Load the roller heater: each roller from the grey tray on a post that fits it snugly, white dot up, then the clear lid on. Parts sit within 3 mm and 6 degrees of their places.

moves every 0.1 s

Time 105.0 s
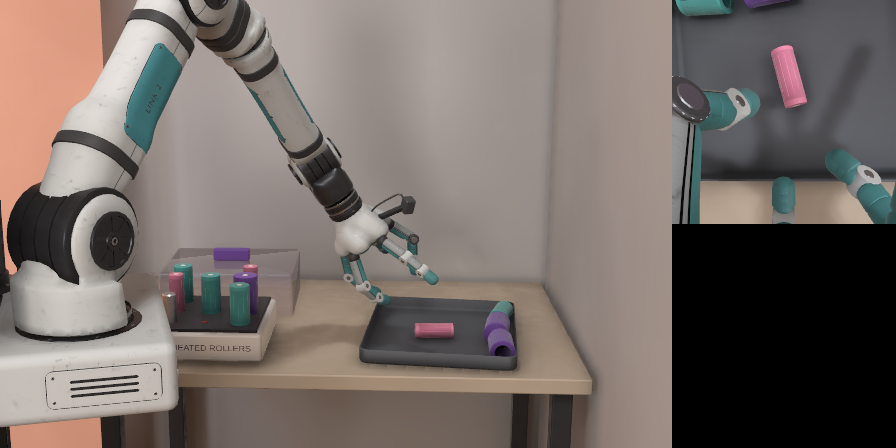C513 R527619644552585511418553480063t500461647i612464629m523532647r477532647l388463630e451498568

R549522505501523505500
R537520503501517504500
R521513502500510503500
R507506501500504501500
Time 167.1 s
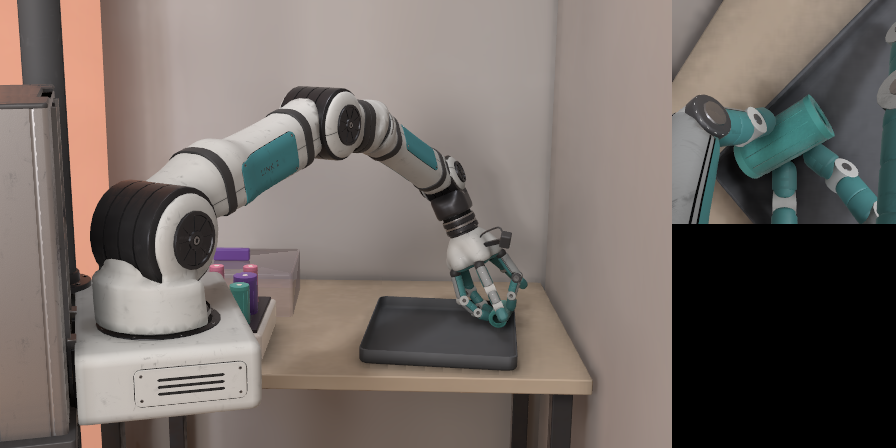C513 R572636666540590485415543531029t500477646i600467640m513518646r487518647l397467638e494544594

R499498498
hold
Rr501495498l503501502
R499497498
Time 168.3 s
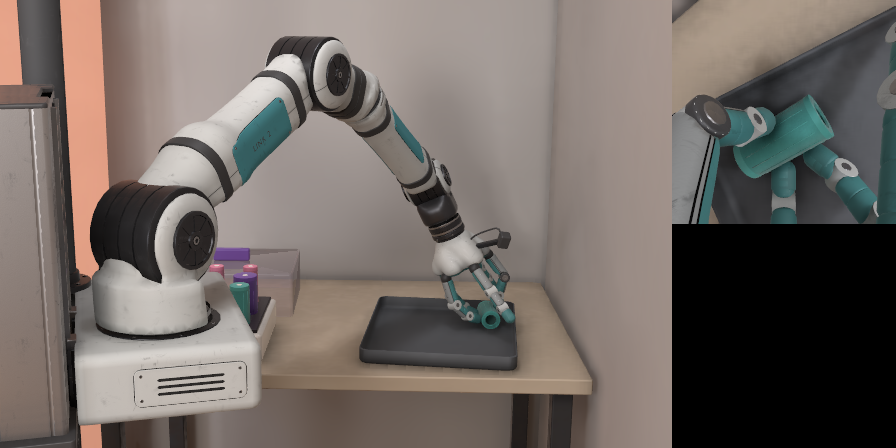C513 R565635661542591501409542499029t500477646i600467640m513518646r487518647l402468640e490526588

R492501494500489500500
hold
Rm500497499l501501500
R500499499
hold
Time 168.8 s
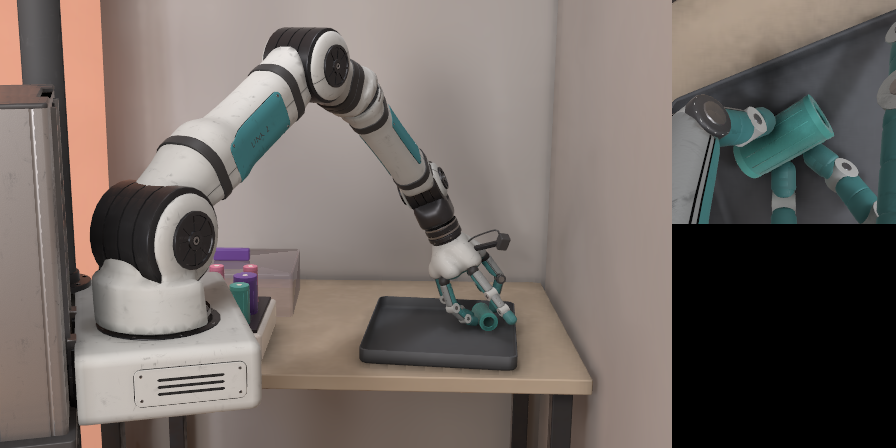C513 R564636661542591504410542492029t500476646i600467640m513518646r487518647l403469641e489523587

hold
Rt500504498i503499498m500498499r501497498
Rt500501500i501500499m500499500r500499500
Rt500499500i501500500m500501500r500501500
Ri499500501r499501500
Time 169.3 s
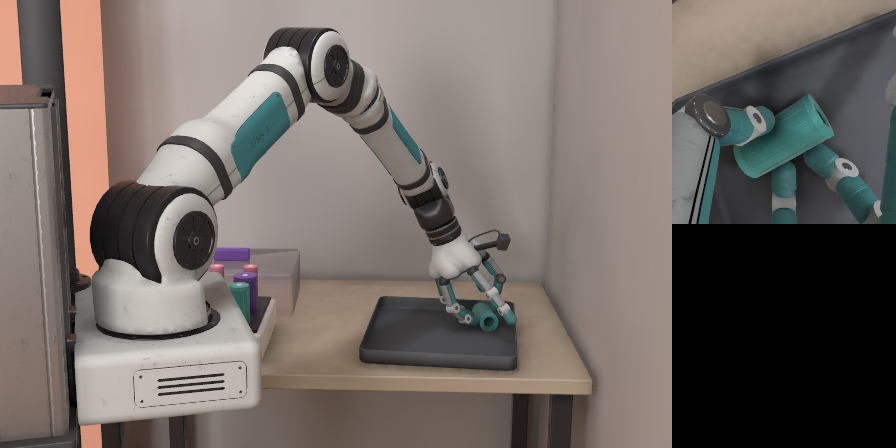C513 R564636661542591504410542492031t500475647i602467639m513519647r487519647l403469640e489524587

Rt500499500m501501500
Rm501501500r499501500
Rt500497500m503503500r498502500
Rt500497500r498503500
Ri504499497r497503500l496498498
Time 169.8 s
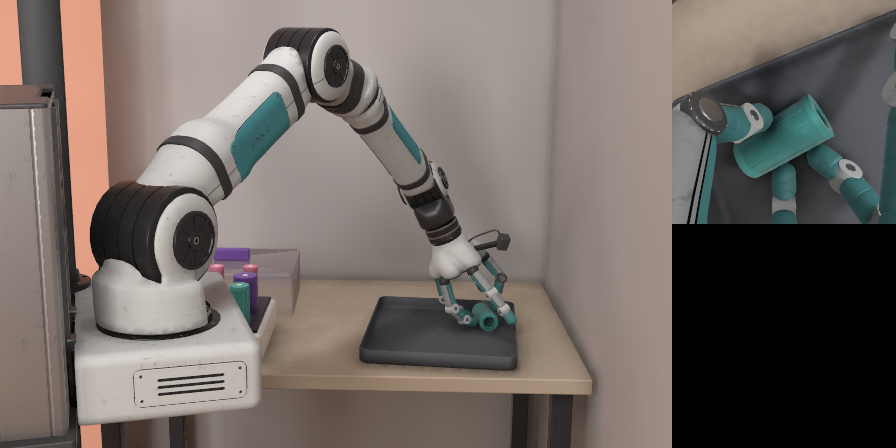C513 R564636661542591504410542492035t500473647i600467640m515521646r485520647l403469640e489524587

Ri508498494l491497494
R499497499m501501500r499501500l489496492
R499485499501499500500i507498494l490497492
R499474499501497498500i505498495l493498494
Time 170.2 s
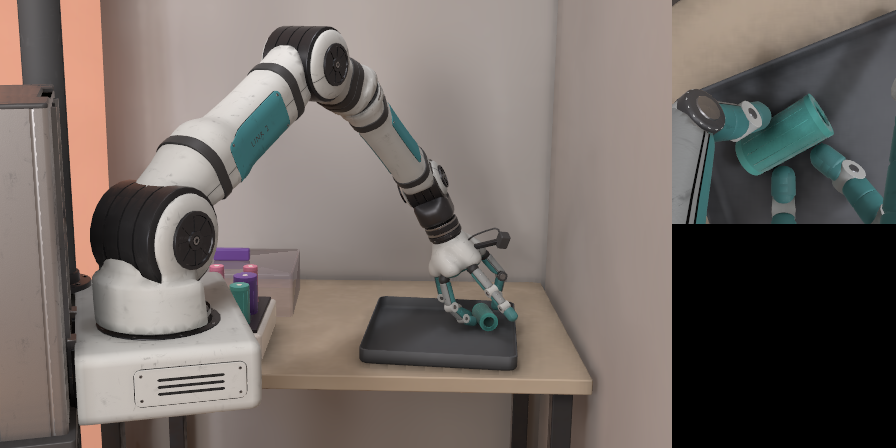C513 R563634661542591504410542492040t500472647i608465634m517522646r483523647l392465633e489522586

R500471501502488491500l495498496
R499476503504479485500t500499500m501501500r500501500
R499483504505475486500t500495500m503504500r498504500
R499490504505475489500t500492500m505507500r495507500
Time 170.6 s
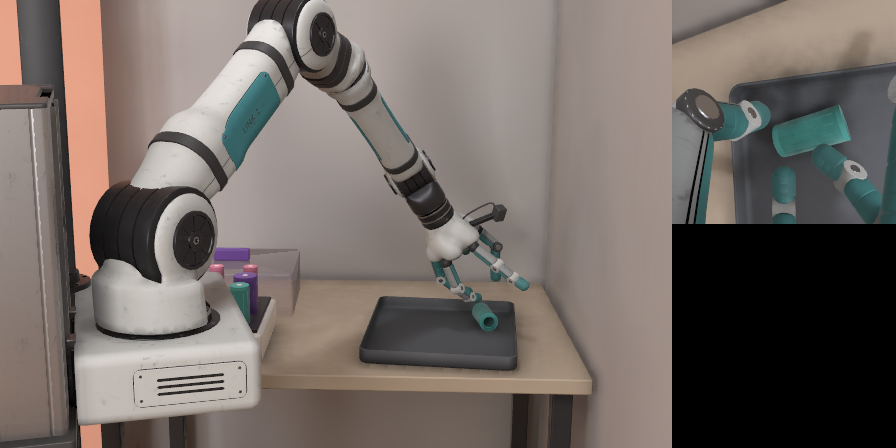C513 R564623663554582522423558472043t500470647i607465634m518524646r483523647l387463629e484512580

R501494503505475491500t500490500m506509500r494509500
R500495503505475494500t500489500m507509500r493510500
R500495504505475496500t500491500m506508500r494508500
R501495504504475497500
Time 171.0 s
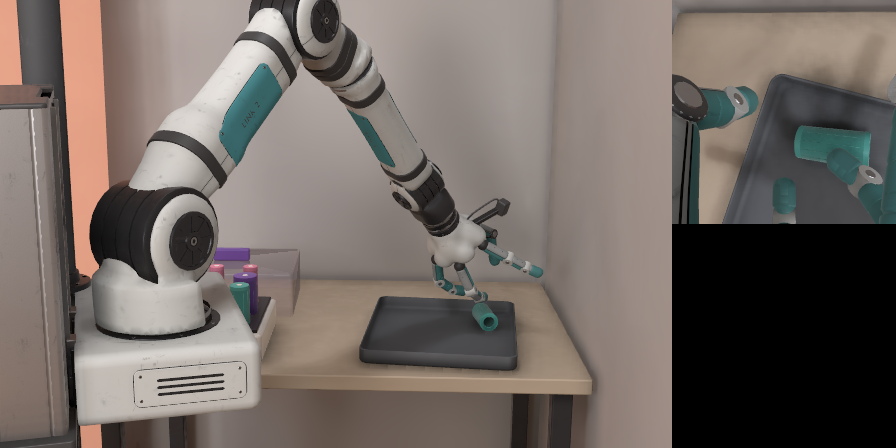C513 R564621666548574547445567451068t500458647i607465634m525534646r476534647l387463629e486508575

R501497503503478499500
R501499503501481500500
R500499503500483501500
R501499502500483501500
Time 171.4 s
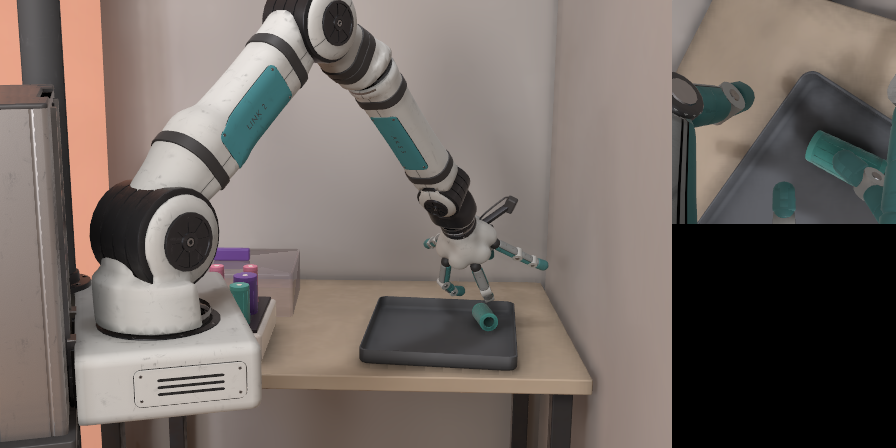C513 R564621668534572560460569439074t500455647i607465634m527536647r474536647l387463629e491509572

R501499503499480501500
R502499505496477500500
R502500505494474500500
R501503505491474500500
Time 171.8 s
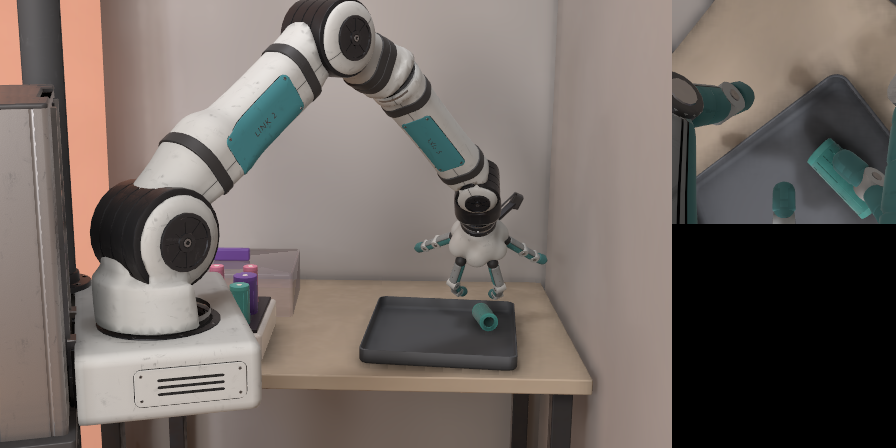C513 R564621671510576564485565425074t500455647i607465634m527536647r474536647l387463629e498515572

R501506505489475499500
R501505504491482498500
R500501501496492499500
R499498499
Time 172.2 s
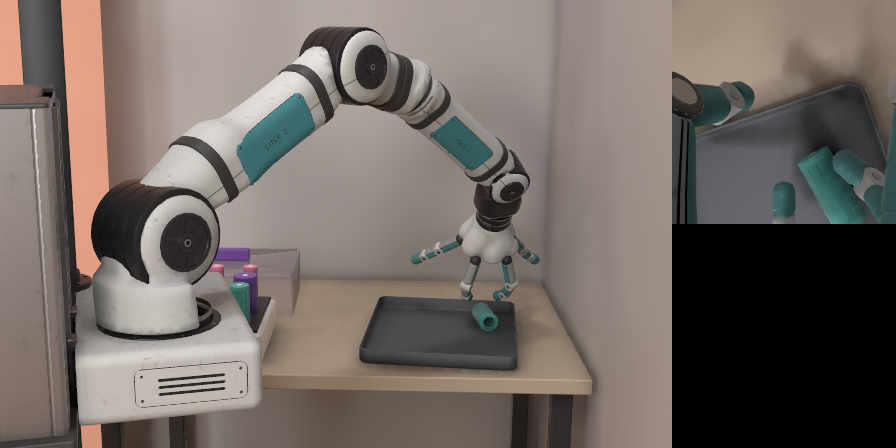C513 R565624672495584555507555417074t500455647i607465634m527536647r474536647l387463629e502523576

hold
hold
R500504499
R500511499500501499500
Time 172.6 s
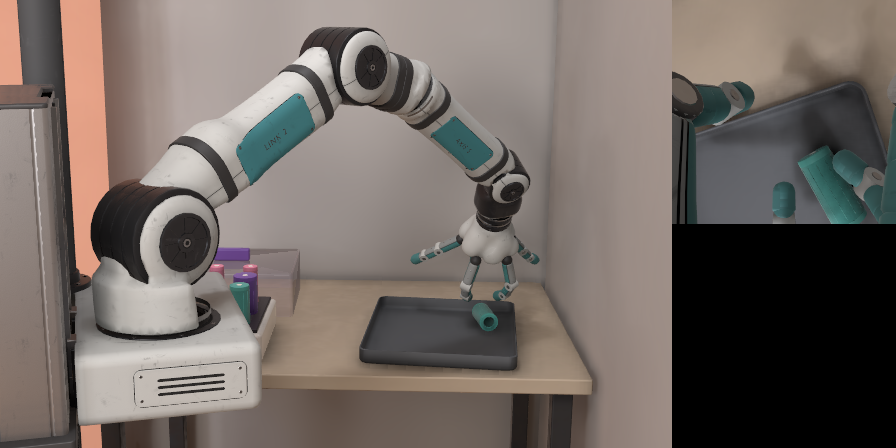C513 R565624672495584555507555417074t500455647i607465634m527536647r474536647l387463629e502524576

R500515498
R499516499t500501500i506498495r501499500
R499514499t500502499m499499500r501498499
R499510499t500501500i504499497r501499500
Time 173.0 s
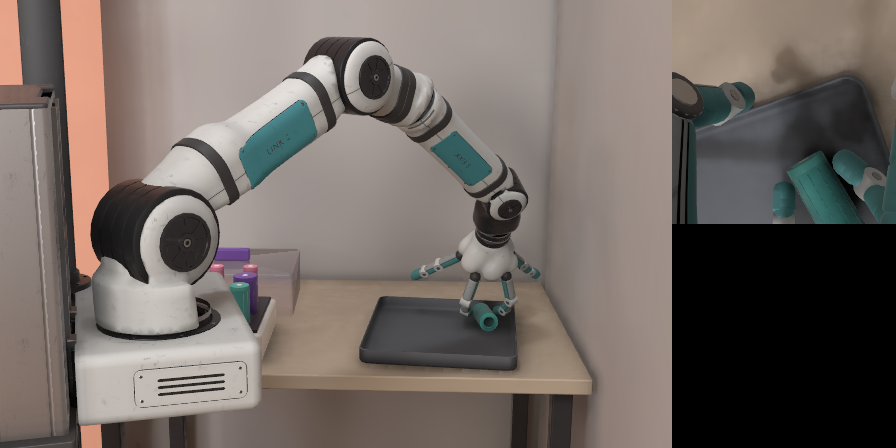C513 R565632672496584555506555417073t500456647i609464632m527536647r474536647l387463629e503527577

R499504499i504499496
Ri502499498m499499500
R499499498
Rt500503500m499499500r501498500
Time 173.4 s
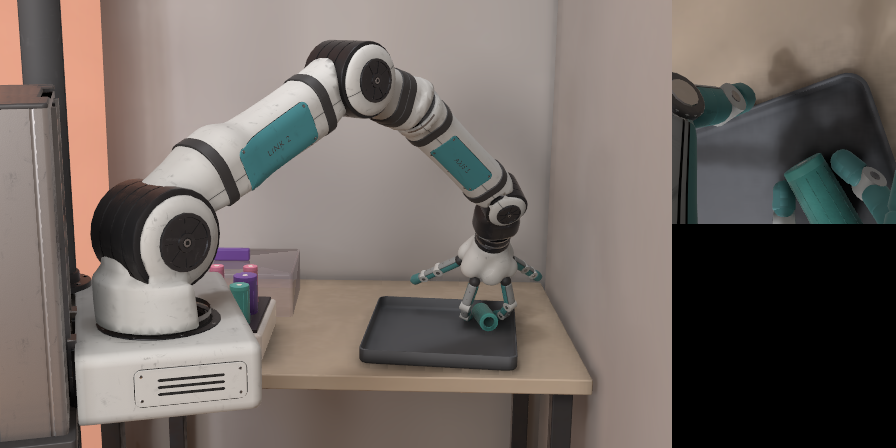C513 R565633672496584555506555417071t500456647i613463629m526535646r474535647l387463629e504527577

Rt500506500m497496500r503495500
hold
Rm497496500
Rt500503499i499501501m499498500r502498499l501500501
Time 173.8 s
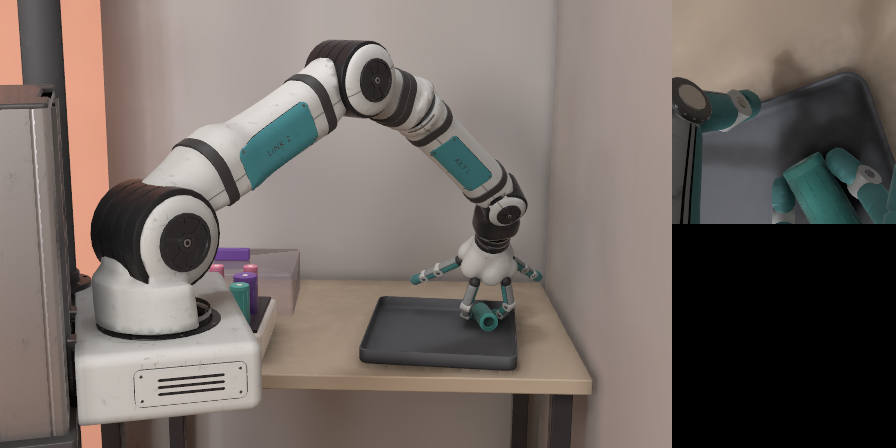C513 R565633672496584555506555417061t500462647i613463629m523532647r477531647l387463629e504527577

Rt500501500i500501500m499499500r501499500l500501500
Ri500500499m499499500l500500499
Rt500499500r501500500
Rm498499500l497499497
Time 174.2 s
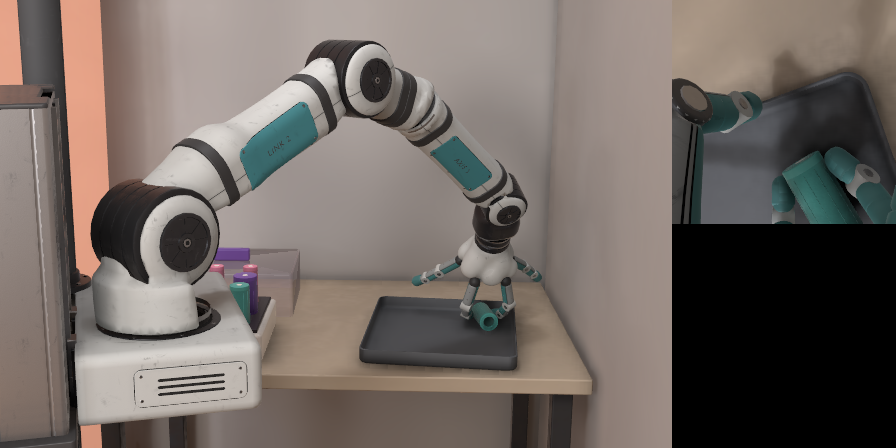C513 R565633672496584555506555417060t500463647i612464630m523531647r477530647l390464632e504527577

Ri501500500
Ri500500501l496499496
R499498499i500500501
R499494499r502500499
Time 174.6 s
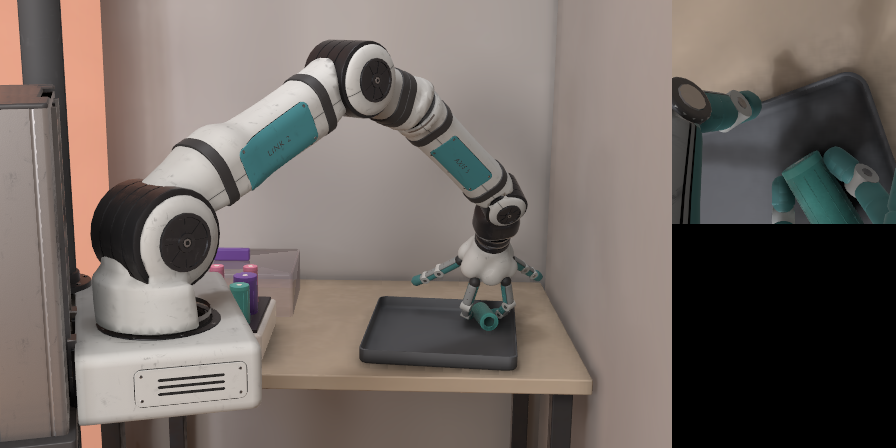C513 R565633672496584555506555417060t500462646i613463629m523530647r477530647l389464631e504527577

R499490499499500500500l498499498
R500486499i501500499
R500484499m498499499
R499484499l497499497
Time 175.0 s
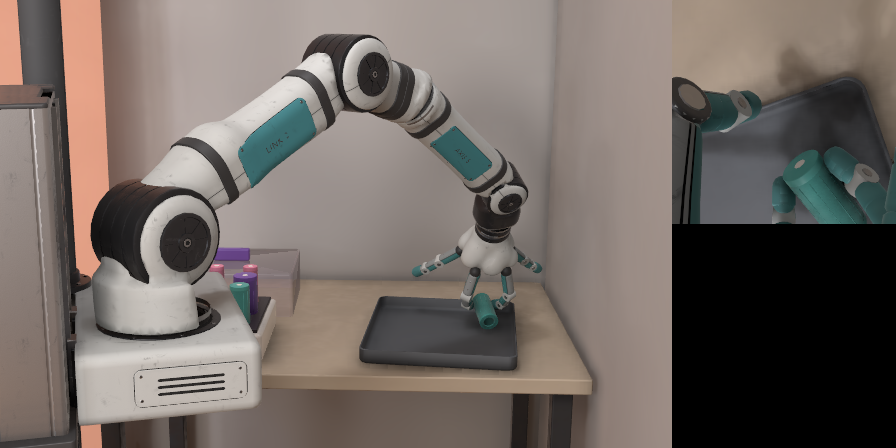C513 R565628672496584554506554416059t500462646i612464630m523530647r478531646l389464631e503525577

R499486498502500500500r502499500
R499490497509500501500m498500500
R500493494516500502500
R500495493519500502500
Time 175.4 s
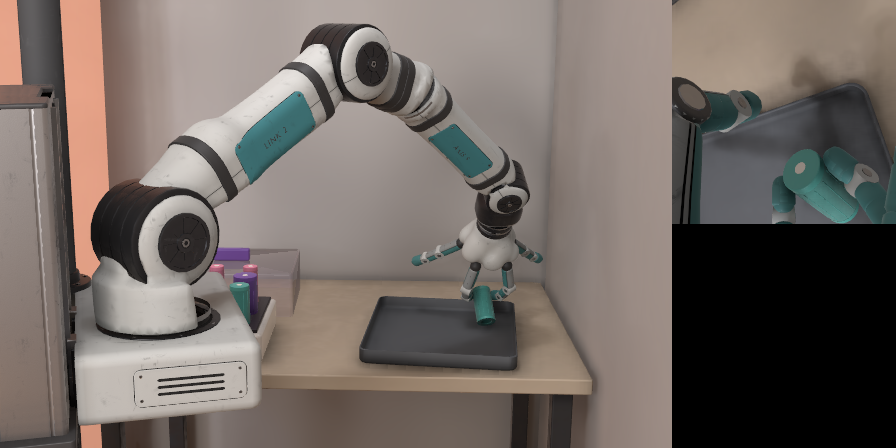C513 R565624671495577564505564423059t500462646i611464631m522530647r478530647l389464631e503522573

R500495493520500502500
R499496493519500502500
R501496493515500501500m497500499
R500498493501500500500
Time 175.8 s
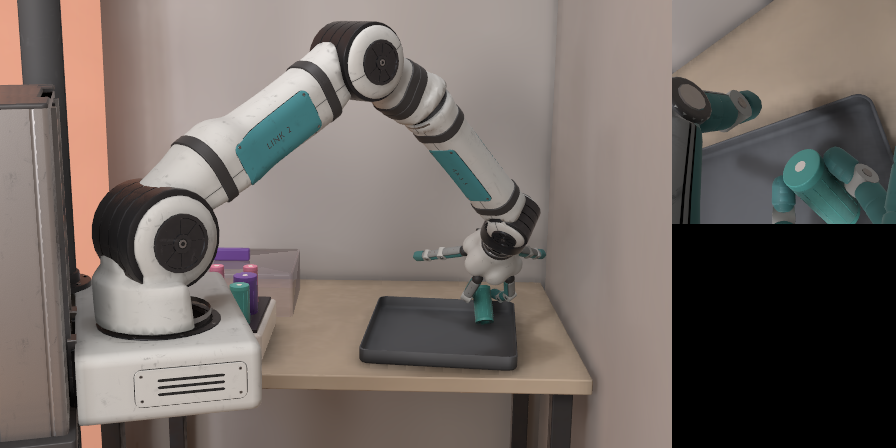C513 R565622669494557582504582443059t500462646i611464631m522530647r478530647l389464631e506521569

R499501493487500499500
R499501493480499498500
R500501493478500498500
R501501493478500498500m498501500r503501500
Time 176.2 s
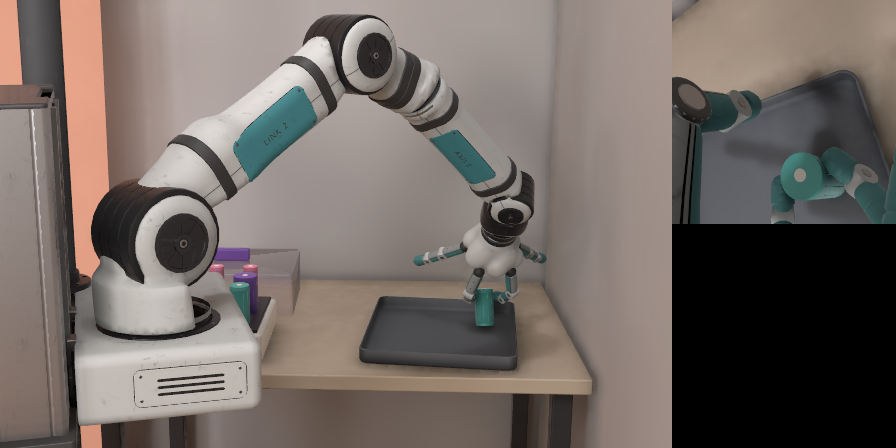C513 R565623666495576565505565424058t500462646i611464631m522530646r478529646l389464631e503519570

R500501493481500498500
R500500494488500498500m498500500
R500499497m498500501
hold
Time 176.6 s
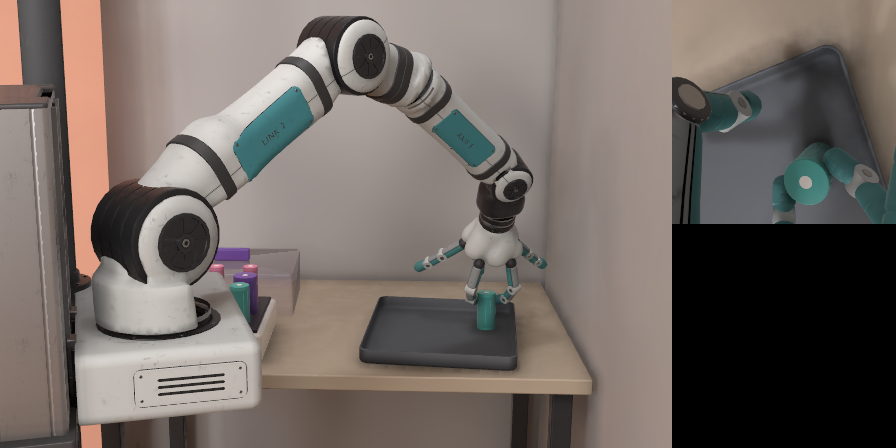C513 R565624664496587550507550414059t500462646i611464631m522531647r478530647l389464631e502520573

hold
hold
R499498499t500503500m498499499r501500500
Rt500505500m499499499
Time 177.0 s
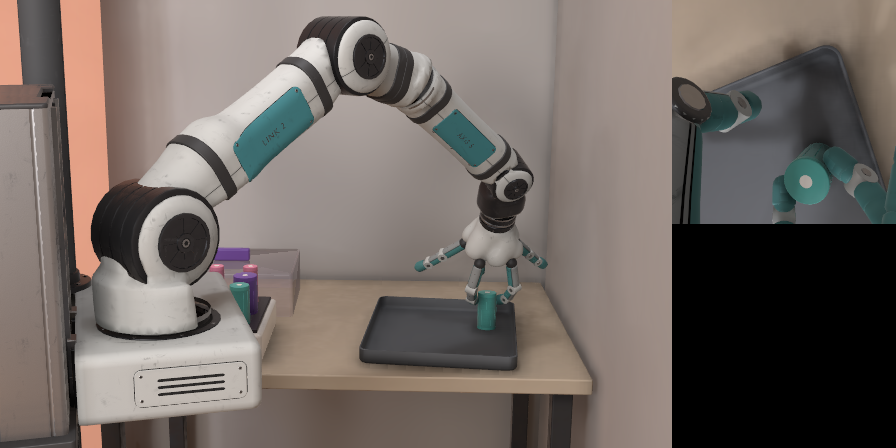C513 R565624664496587550507550414059t500463646i611464631m522530647r478530647l389464631e502520573

R499497499r500499500
R498495499t500504500
R491487498500499500500t500501499i501500499m497497499r503497499l499500499
R481479496500497500500t500503498i497501502m496495498r504495498l502501502
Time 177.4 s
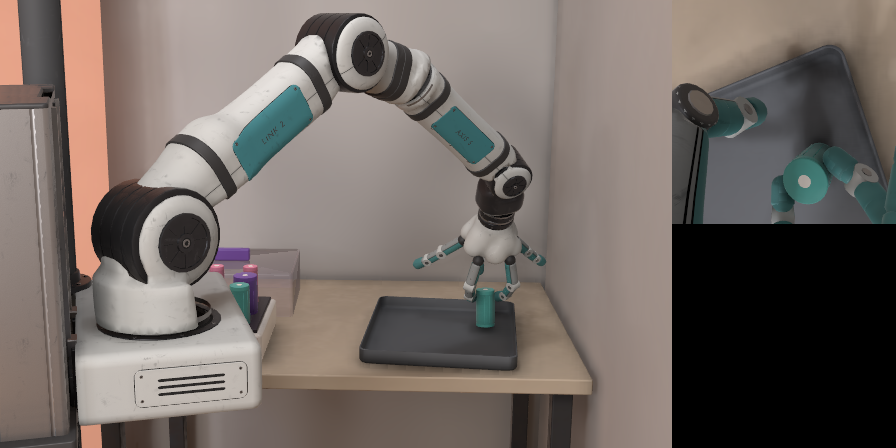C513 R565623664496587550507550414055t500468646i611464631m522530647r477530647l389464631e500518572

R465474494500494500500i495501504l505502504
R451474493499492501500t500503499i495501505m496496498r504496498l506502505
R444476492499490501500i497501502m496497499l505502504
R443478492499489501500i498501501r504498499l506502505
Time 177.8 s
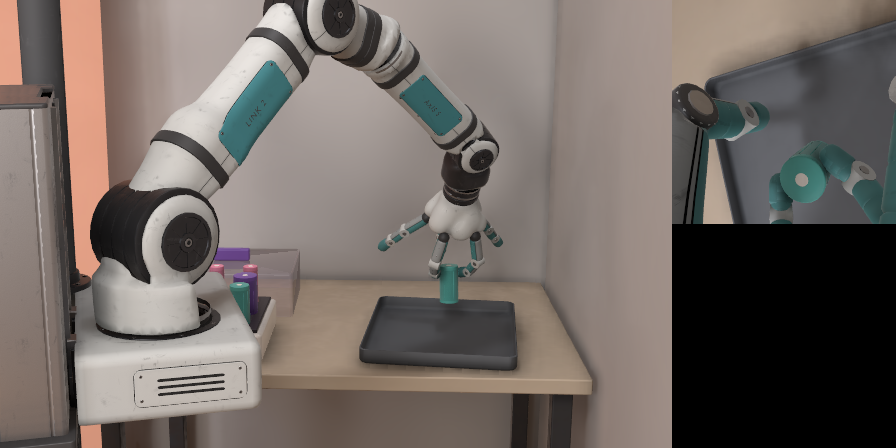C513 R545612661490587548517549415048t500471645i604466637m522526645r478526646l395466636e490505568

R442480491499489501500i496501503l506502504
R441481491499488501500i494502504l504501503
R440482491499487501500l501500501
R440483492499487501500i498501501l502500501
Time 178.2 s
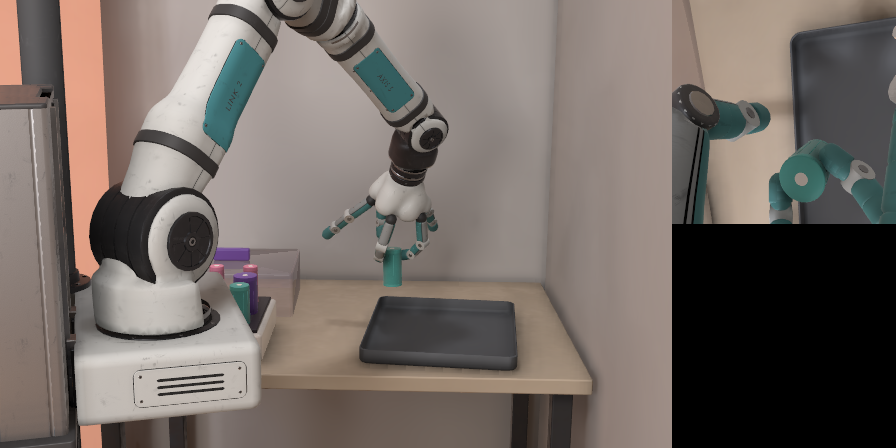C513 R519604658481588545531548418048t500471644i598468641m522525646r478526646l399467639e477494562

R441484492500487501500i498501501l501500500
R441485492501486501500i497501501l499500499
R440485491501485501500i497501502
R440486491501485500500i497501502
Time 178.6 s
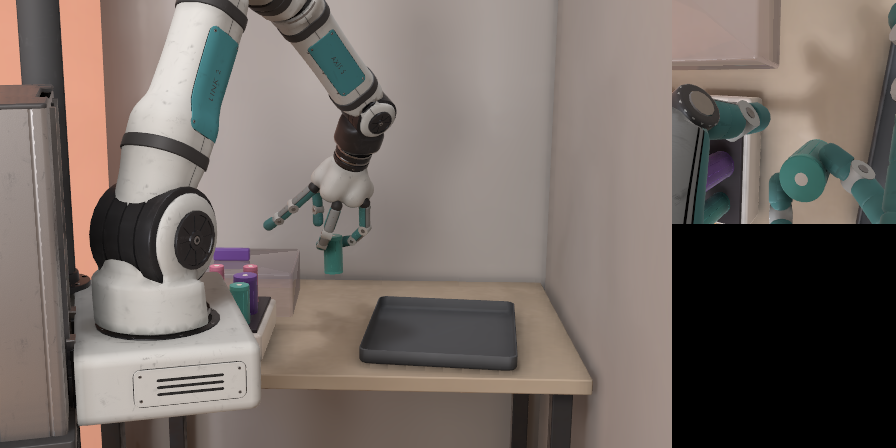C513 R492597655472587540547549427047t500471644i595469642m522525646r478526646l403469642e466488555

R440487491501485500500
R440487491502484500500
R440488492502484500500
R440489492502483500500
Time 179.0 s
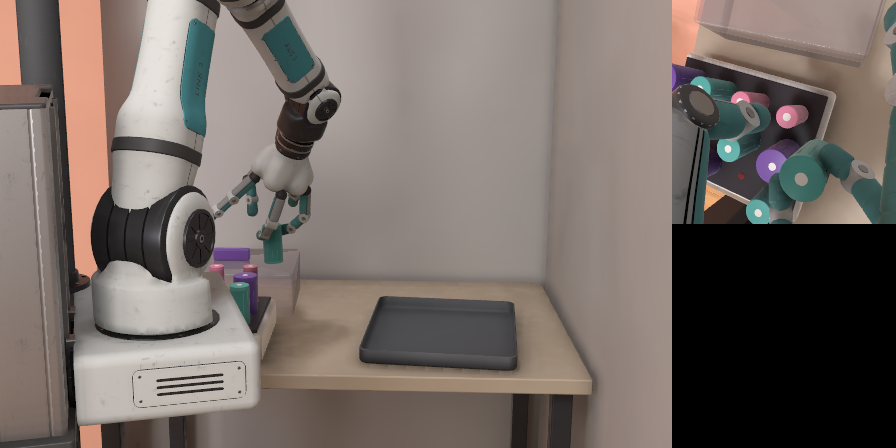C513 R466592652464587535563550441047t500471644i594470643m522525646r478526646l402469642e456484549

R439490492502482501500
R440492492502482501500
R440494491502482501500
R440495491502482501500
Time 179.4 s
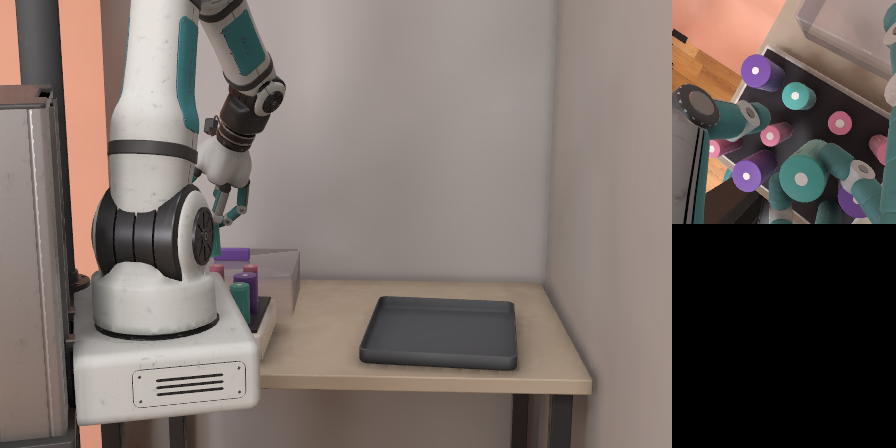C513 R439589649456586527577551462047t500471644i593470643m522525646r478526646l402469642e451483546

R440499492501482501500
R444504493500483501500
R457512495499486501500
R473516497497491501500
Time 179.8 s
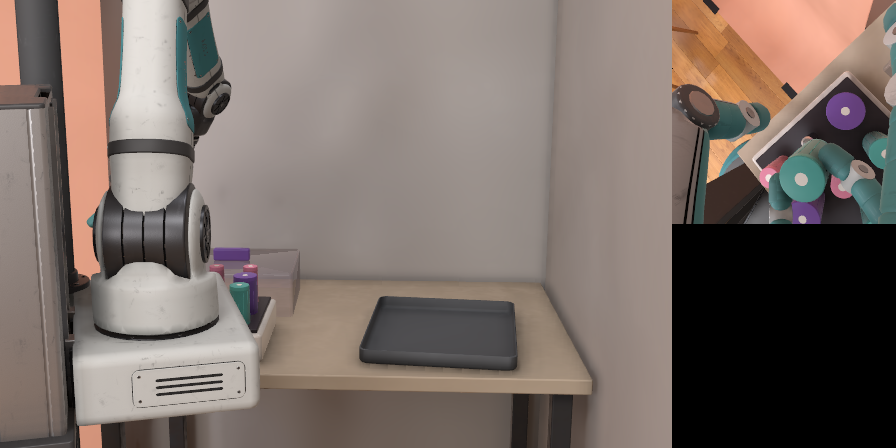C513 R415591646450585515584552482047t500471644i593470643m522525646r478526646l402469642e446484549

R488511498498496501500
R497503499
R501499498500500501500
R501499499
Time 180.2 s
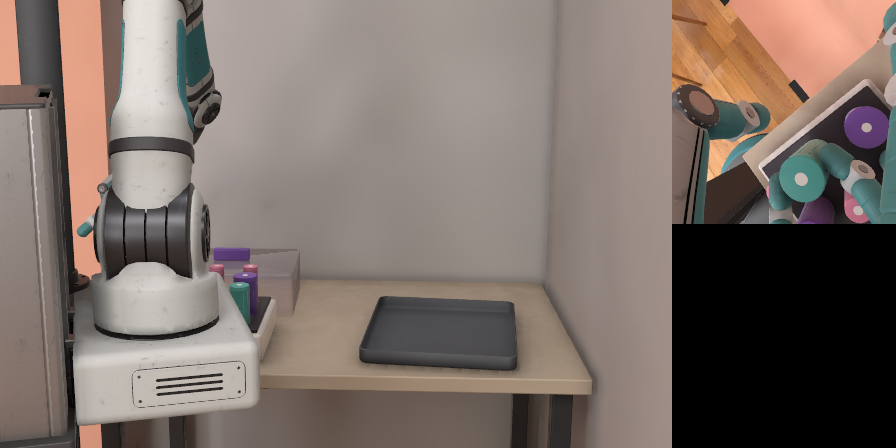C513 R411594645449585512584552484047t500471644i593470643m522525646r478526646l402469642e446485552

hold
hold
hold
hold
R503508498498500500500
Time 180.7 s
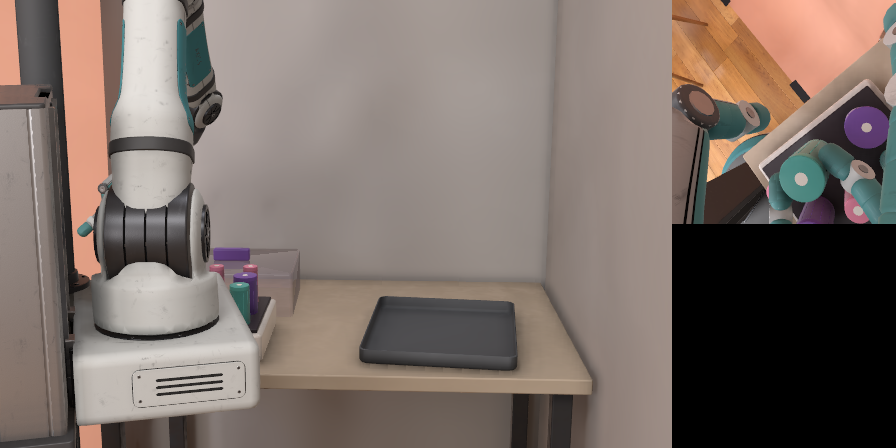C513 R411594645449585511584552484047t500471644i593470643m522525646r478526646l402469642e446485553

R506516497496500500500
R505514498
R502507499499500500500
R501506499
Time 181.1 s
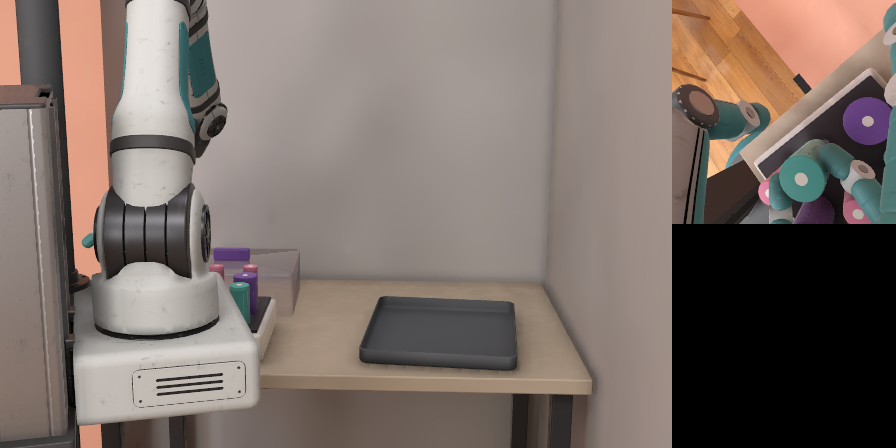C513 R413600645449585508584552482047t500471644i593470643m522525646r478526646l402469641e446486557

R500509499
R500514499
R500518499
R501518499
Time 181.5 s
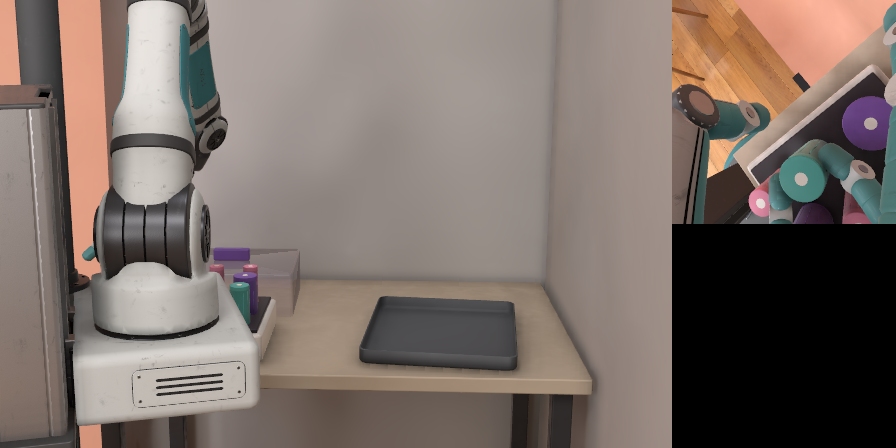C513 R413606645449585508584552482047t500471644i593470643m522525646r478526646l402468641e446488561

R501516499
R501512499
R500508499
hold
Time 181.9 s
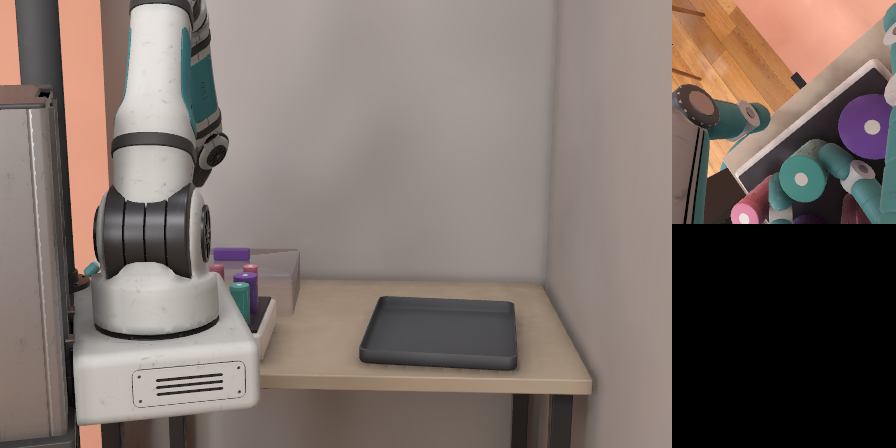C513 R413612645449585508584552482047t500471644i593470643m522525646r478526646l402468641e446490564

R500500499
hold
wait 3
R501499499
hold
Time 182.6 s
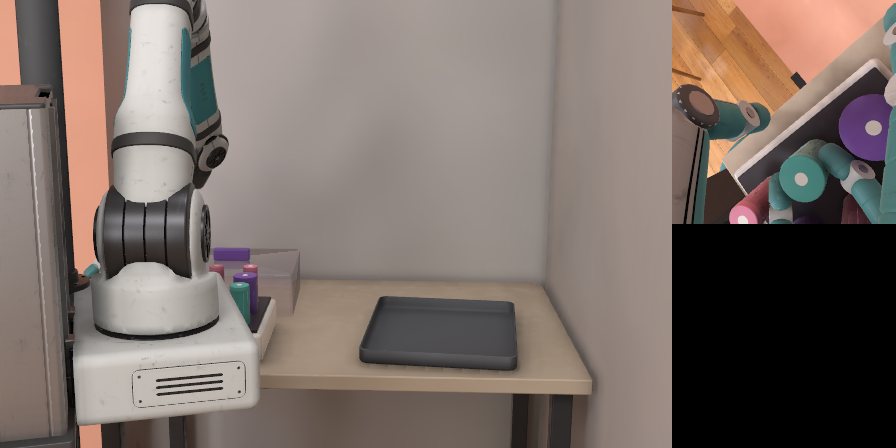C513 R413612645449585508584552482047t500471644i593470643m522525646r478526646l402468641e446490564

hold
hold
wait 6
Ri501500499m496500499
Rt500495501i507498496m499503500r502502500
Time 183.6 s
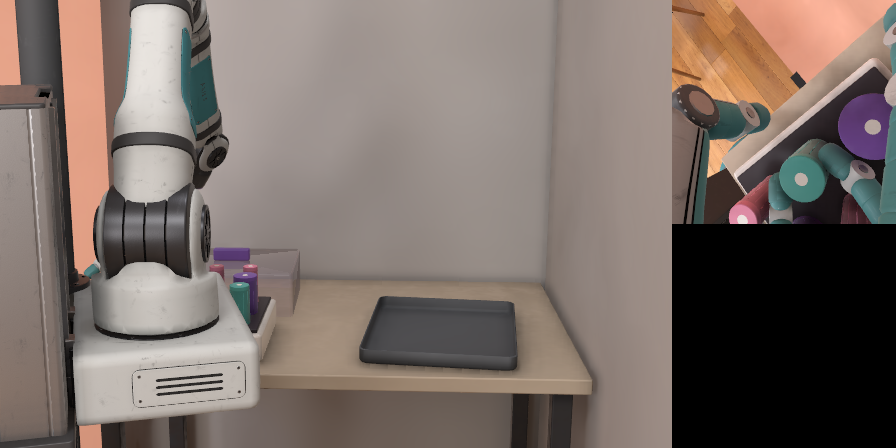C513 R413612645449585508584552482047t500471644i593470643m521525646r478526646l402468641e446490564

Rt500489502i515495490m502508501r498507501l491497493
Rt500486502i516495488m504510501r497509501l485495488
Ri513496489m504509501r497509501
Ri504498496
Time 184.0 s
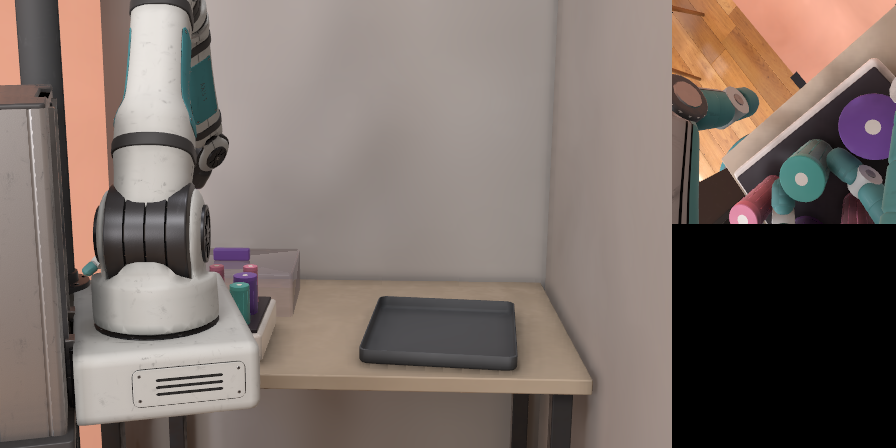C513 R413612645449585508584552482067t500458647i608465634m525533647r476533647l392465634e446490564

Ri505498495m501502500r499502500l496499496
Rl498499498
R500496500
R500485499i502499498
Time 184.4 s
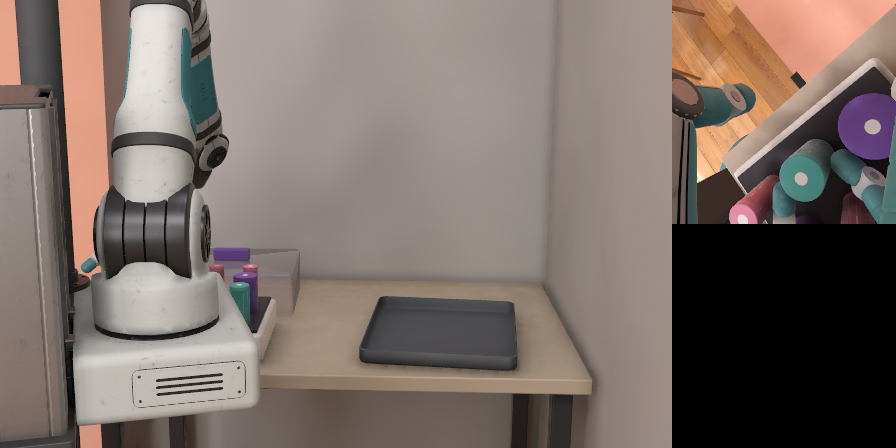C513 R413612645449586508584552482071t500457647i609465633m526535647r475535647l387464629e446490564

R501475499i502499498
R502471500501499500500
R504473505503495499500i504499496
R511481517507486496500
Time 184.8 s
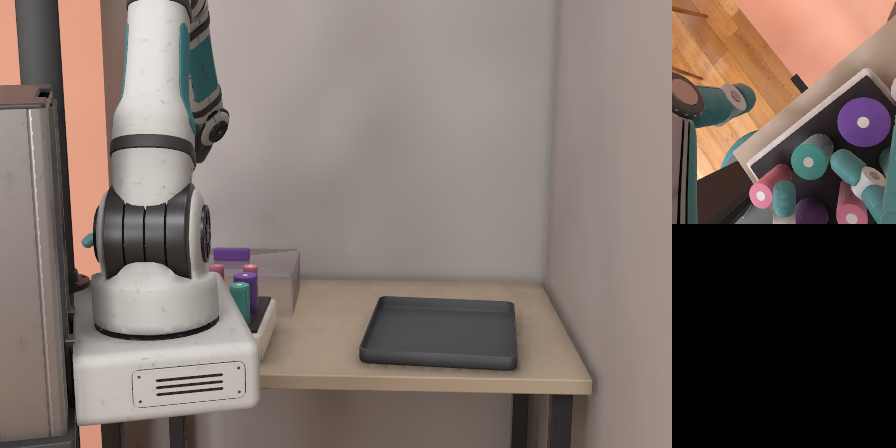C513 R414600646449586508584552486071t500457647i609464633m526535647r475535647l387463629e446487558

R518490529511477493500t500503500m498498500r501498500
R522497537513471491500t500506500m496495500r503495500
R524500539513468490500t500509500m495493500r505492500
R524502539512467489500t500510500m494491500r507491500
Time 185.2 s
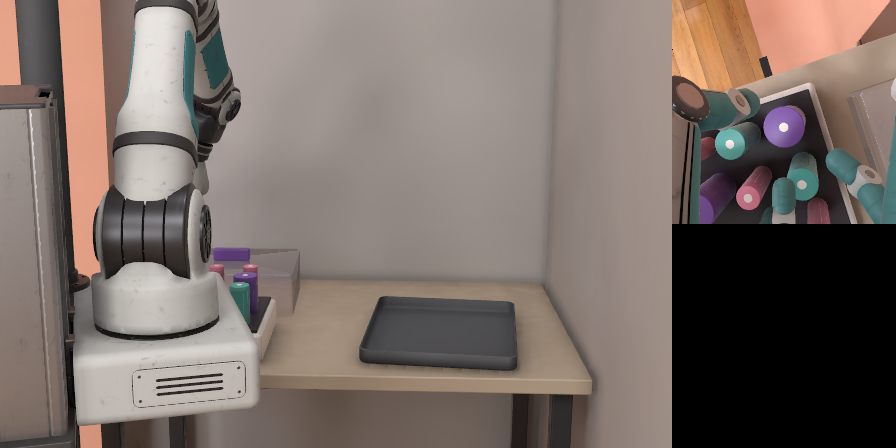C513 R423598661458591504587539530061t500462647i609465633m523531647r477531647l387463629e448492569

R524503539511467489500t500511500m493491500r507490500
R524504540510466488500t500511500m493490500r507491500
R525506540509466488500t500504499i503499497m498497499r502497499l501500501
R524507540508467488500t500501500m499499500r501499500
